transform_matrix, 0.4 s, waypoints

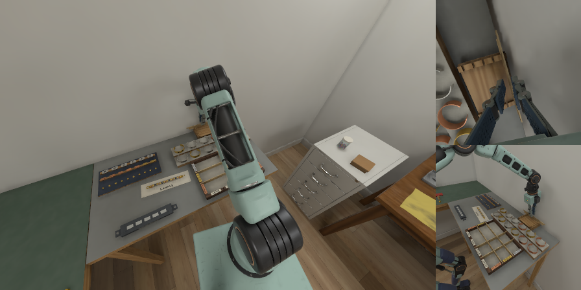R 733 19 81, 25 4 -97, 95 18 25, 16. Camera -6 114 683, 64 -17 -75, -26 -96 0
matrix: -0.186 0.950 0.251 0.733 0.982 0.181 0.044 0.019 -0.003 0.255 -0.967 0.081; gripper: 0.016

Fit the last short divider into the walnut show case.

matrix: -0.184 0.951 0.250 0.739 0.983 0.178 0.043 0.019 -0.004 0.254 -0.967 0.061
